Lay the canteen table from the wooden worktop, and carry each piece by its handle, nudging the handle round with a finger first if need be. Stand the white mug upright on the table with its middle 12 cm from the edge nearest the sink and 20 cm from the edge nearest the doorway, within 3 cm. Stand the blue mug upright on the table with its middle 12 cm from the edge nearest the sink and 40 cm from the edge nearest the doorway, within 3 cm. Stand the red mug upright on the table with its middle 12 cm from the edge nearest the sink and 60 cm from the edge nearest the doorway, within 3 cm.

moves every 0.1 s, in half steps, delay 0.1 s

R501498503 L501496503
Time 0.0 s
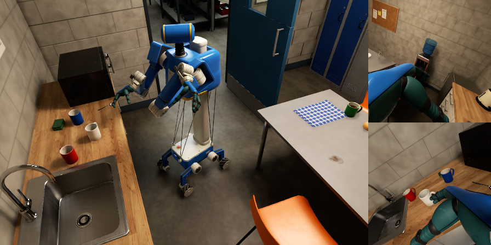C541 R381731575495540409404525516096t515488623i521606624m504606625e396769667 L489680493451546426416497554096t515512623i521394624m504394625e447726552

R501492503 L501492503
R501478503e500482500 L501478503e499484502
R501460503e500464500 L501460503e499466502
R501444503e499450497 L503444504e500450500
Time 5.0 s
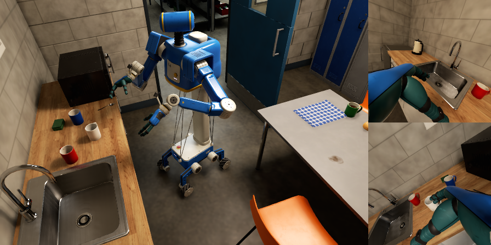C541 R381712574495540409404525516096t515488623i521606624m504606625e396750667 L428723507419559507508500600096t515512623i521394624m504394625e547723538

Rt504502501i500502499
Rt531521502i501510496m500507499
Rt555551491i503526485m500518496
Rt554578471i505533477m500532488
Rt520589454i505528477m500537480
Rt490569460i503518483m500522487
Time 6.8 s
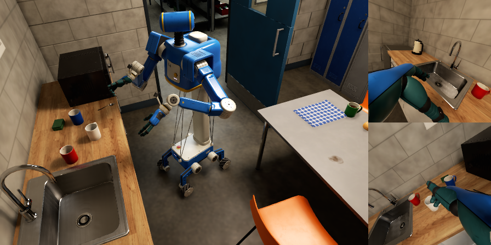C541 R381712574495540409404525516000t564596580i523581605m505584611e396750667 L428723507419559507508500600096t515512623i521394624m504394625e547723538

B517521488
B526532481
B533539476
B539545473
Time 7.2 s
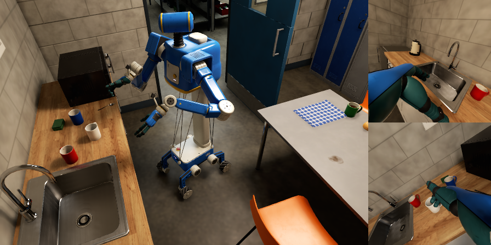C541 R378712571492540408405525519000t564596580i523580605m505584611e396750660 L422722502420559509511501599096t515512623i521394624m504394625e543723527

B541547472
B539546472
B535541474
B528533479
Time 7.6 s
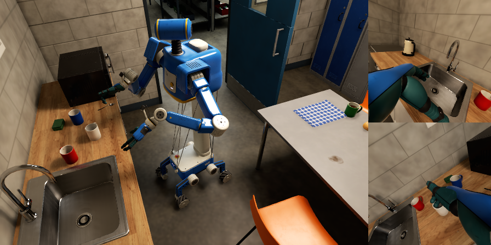C541 R370712552485541410407525527000t564596580i523580605m505584611e395750642 L409723480421559516519499598096t515512623i521394624m504394625e531723498

B521524485
B511512493
hold
hold
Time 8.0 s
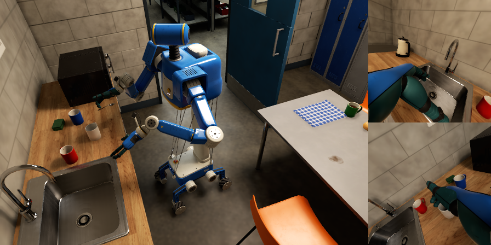C541 R365713543481541411408525531000t564596580i523580605m505584611e394751634 L400724469422559520524499597096t515512623i521394624m504394625e522723482

hold
hold
hold
hold
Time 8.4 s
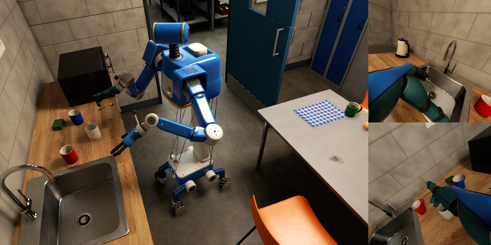C541 R364712546481540410408525531000t564596580i523580605m505584611e393751634 L400722472422559519524500597096t515512623i521394624m504394625e522723483

hold
hold
hold
hold
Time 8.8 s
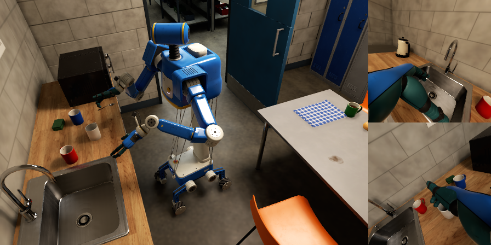C541 R365712544481540411408525531000t564596580i523580605m505584611e394750633 L400723470421559519524500597096t515512623i521394624m504394625e523723483

R486510513504500502500i500493497m500493497
R471524520507500504500i499487493m500486492
R456538531511502506500i499488493m500486492
R447544539511502506500i500496498m500496498
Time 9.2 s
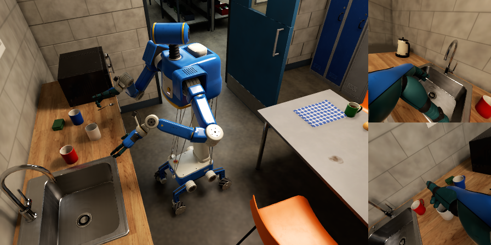C541 R362715546480542411408523531000t564596580i523573602m505577608e393751636 L400723471422559519524500597096t515512623i521394624m504394625e523723483

R437552545514504508500t498501500i500496497m500496497e498504567
R430558548516504509500t500500501i500498499m500498499e496500573
R427562551518502510500t501500500e497498572
R425562550516502509500t501500500e502498567
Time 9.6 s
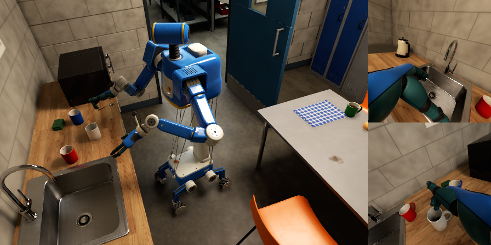C541 R352723552477548415408517534000t564596580i522567597m505570603e393752649 L400723471421559519524500597096t515512623i521394624m504394625e523723483

R426564548515502510500e503496561
R429562546515504510500e503494554
R438562539513504509500
R448560529509502509500
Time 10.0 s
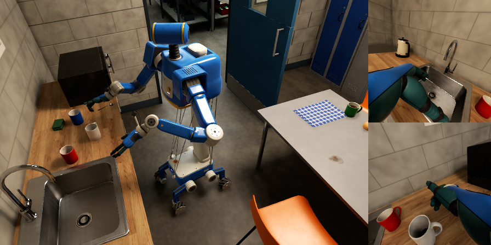C541 R335738563472556422407505537000t565596580i522566597m505568603e394751661 L400723471421559519524500597096t515512623i521394624m504394625e523723483

R467556507501502507500
R485548490495500504500
R498528487
R503510495
